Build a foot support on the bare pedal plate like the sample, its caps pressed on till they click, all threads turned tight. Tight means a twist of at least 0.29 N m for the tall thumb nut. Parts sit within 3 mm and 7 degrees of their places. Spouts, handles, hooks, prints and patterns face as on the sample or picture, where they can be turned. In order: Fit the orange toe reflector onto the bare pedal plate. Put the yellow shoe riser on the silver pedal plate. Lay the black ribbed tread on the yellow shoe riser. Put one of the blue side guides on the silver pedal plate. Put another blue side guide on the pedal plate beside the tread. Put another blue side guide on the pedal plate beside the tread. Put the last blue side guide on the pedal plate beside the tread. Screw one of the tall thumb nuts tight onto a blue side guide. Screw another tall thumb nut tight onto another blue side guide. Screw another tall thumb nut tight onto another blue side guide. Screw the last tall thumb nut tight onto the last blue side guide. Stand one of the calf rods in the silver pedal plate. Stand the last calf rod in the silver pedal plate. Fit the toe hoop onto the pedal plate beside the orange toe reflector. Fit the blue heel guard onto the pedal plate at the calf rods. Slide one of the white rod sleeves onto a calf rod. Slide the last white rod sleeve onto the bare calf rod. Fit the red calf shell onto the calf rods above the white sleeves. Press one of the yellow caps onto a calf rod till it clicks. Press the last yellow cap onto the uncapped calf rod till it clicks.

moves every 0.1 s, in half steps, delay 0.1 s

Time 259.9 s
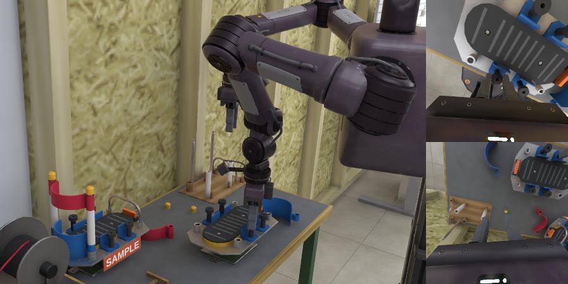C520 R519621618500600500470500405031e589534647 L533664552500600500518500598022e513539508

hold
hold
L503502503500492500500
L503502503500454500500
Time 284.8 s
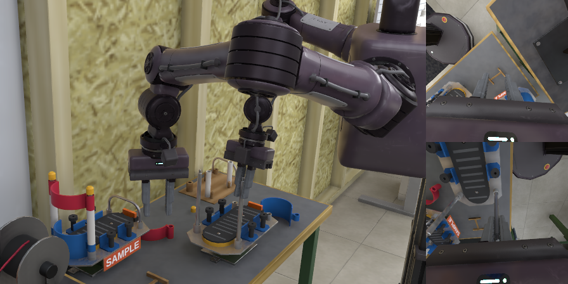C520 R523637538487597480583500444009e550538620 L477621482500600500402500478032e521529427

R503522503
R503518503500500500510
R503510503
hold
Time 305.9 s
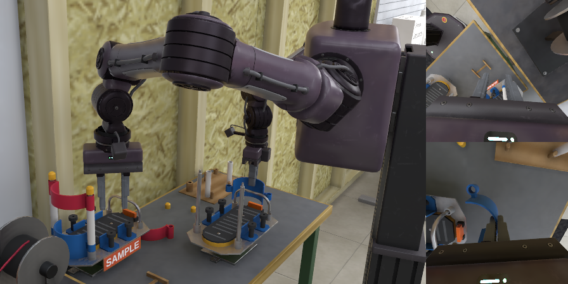C520 R538662616500600500535500594003e594558656 L454621487500600500402500479032e499529430

R470414471500466500500
R449420452499446498500
R431432436499430498500e350466490
R423446427500420500500e332438474 L503502501
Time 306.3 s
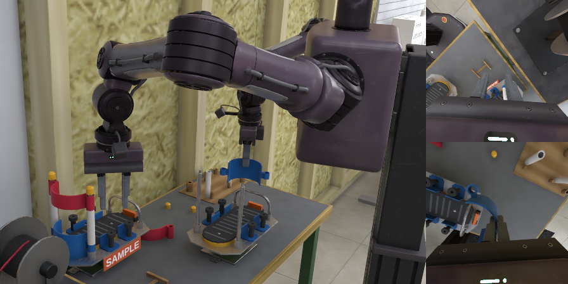C520 R529644608500600500504500600003e587555656 L455621487500600500402500479032e499529430

R426450423500416500500e340422458
R430448423500414500500e357418441
R438448422500412500500e373426428
R444448420498412501500e391428418
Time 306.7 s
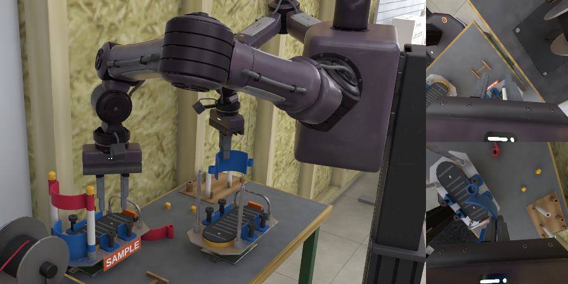C520 R512632590500600501443500582003e559540649 L454621487500600500402500479032e499529430

R452448418498410501500e408436418
R461446419498408501500
R473446416498406501500
R483446416498406501500
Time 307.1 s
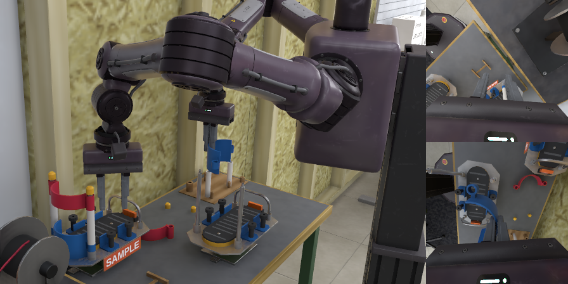C520 R502620572500600500403500526003e543526634 L454621487500600500402500479032e499529430

R499446418500406500500
R513446418500406500500e464454415
R518450420498410501500
R520460426500416500500
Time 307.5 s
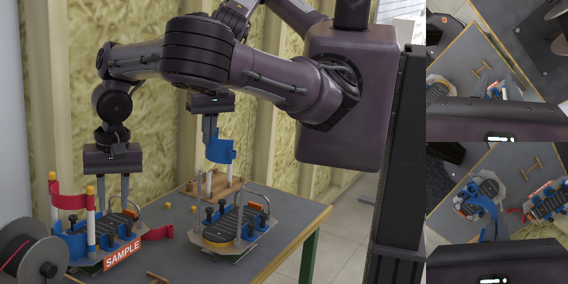C520 R502608553500600500410500455003e537516620 L454621487500600500402500479032e499529430

R518488440499430498500
R513520455499448498500
R507556475498468501500
R506578489498484501500
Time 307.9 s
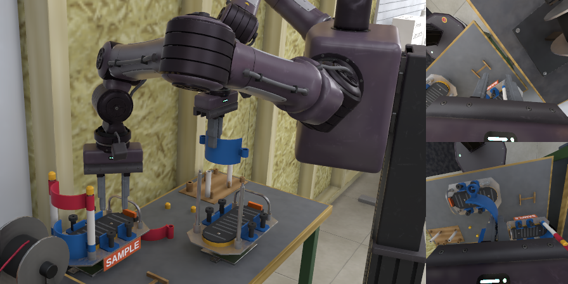C520 R505608540500600500441500419003e533511609 L454621486500600501402500479032e499529430

R506568499
R505544502
R505520502
R505506502
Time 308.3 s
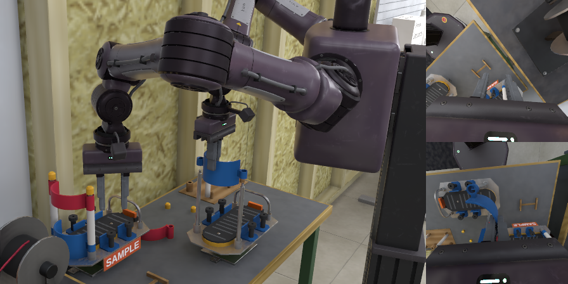C520 R505620540500600500445500417003e528517606 L454621487500600500402500479032e499529430

hold
hold
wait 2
R503510503
R505518502502498499500
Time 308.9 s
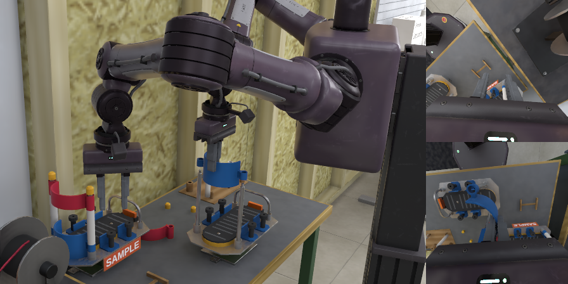C520 R505621540500600500444500417003e528518606 L454621487500600500402500479032e499529430

R505518502
R503516501500500500500
R503516501
R505516502
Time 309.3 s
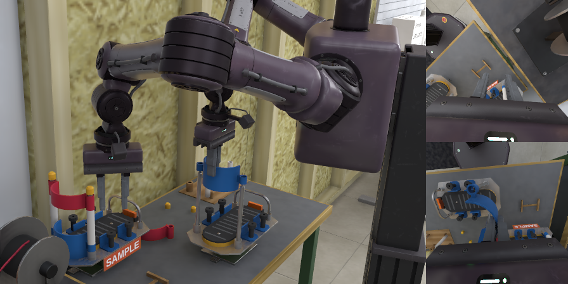C520 R505625540500600500445501417003e526520605 L454621487500600500402500479032e499529430

R505516502
R505514502
hold
hold
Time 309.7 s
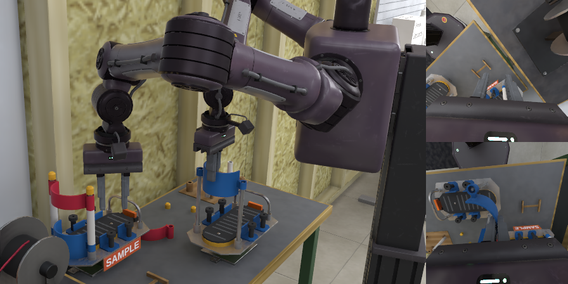C520 R505627540500600500445500417003e525521604 L454621487500600500402500479032e499529430

hold
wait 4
R505512502
R505526502
R503538503
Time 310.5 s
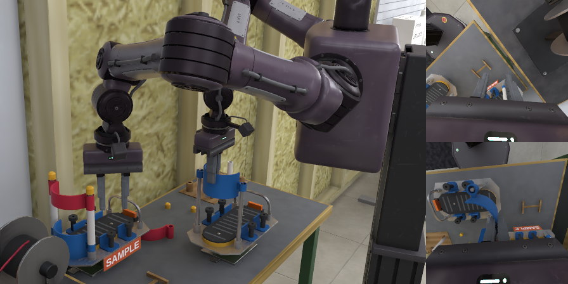C520 R505629540500600500445500417003e525522604 L454621487500600500402500479032e499529430

R503546501
R504558500
R503564501
R503568503
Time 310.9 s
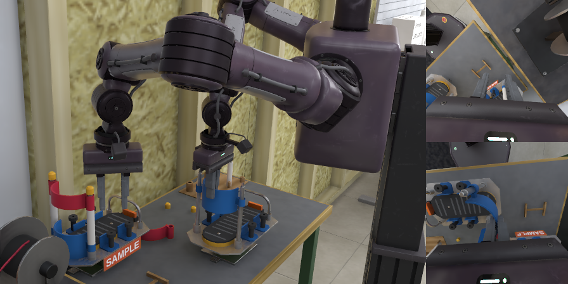C520 R505640540500600500445501417003e521528602 L454621487500600500402500479032e499529430

R503566503
R505558502
R503550503
R503544503
